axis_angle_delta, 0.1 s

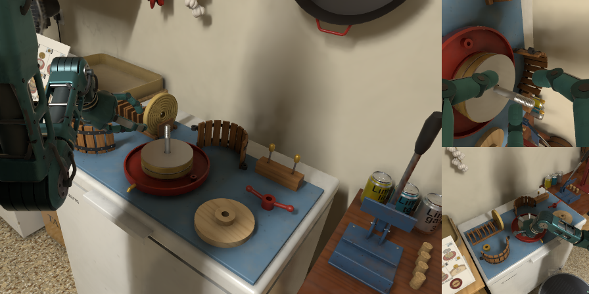R 451 85 165, 76 -35 -55, 22 -65 72, 46, tips 0 -31 152, 27 16 152, -27 16 153. Base. Camera -188 -418 611, 78 30 -54, 41 -91 8

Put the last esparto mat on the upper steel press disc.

position: 3.3 1.6 -0.2; rotation: 0.88 -0.11 -0.47 14.0; gripper: 4.6; thumb: 0.0 0.0 0.0; index: 0.0 0.0 0.0; middle: 0.0 0.0 0.0
base: 0.0 0.0 0.0
